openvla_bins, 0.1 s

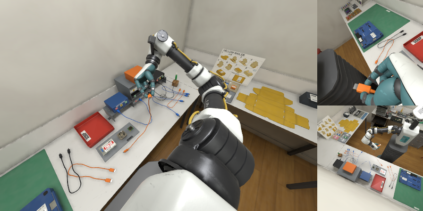R -46 -47 457, 31 94 -13, -95 32 6, 7, tips 15 28 124, 17 55 125, 6 45 63, -10 43 56, -22 42 50. Base. Head -50 48. Camera 748, 0 -67 -75

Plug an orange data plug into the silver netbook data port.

128 128 128 128 128 128 0 128 128 128 128 128 128 128 128 128 128 128 128 128 128 128 128 111 128 128 128
